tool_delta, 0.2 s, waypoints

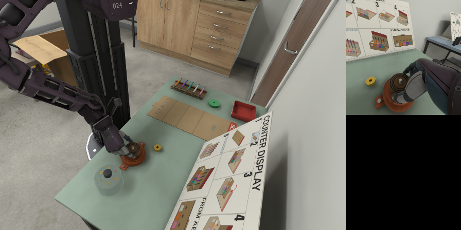R -91 549 378, 56 81 16, 28 0 -96, 36, tips 12 7 104, 13 74 106, 5 37 62, -9 34 56, -18 33 50. Base. Camera 598, 7 70 71, 99 -10 0

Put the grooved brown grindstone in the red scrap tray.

R501501497500500500482t501518498i501483498m501500495r500500496l501500497 B500500500
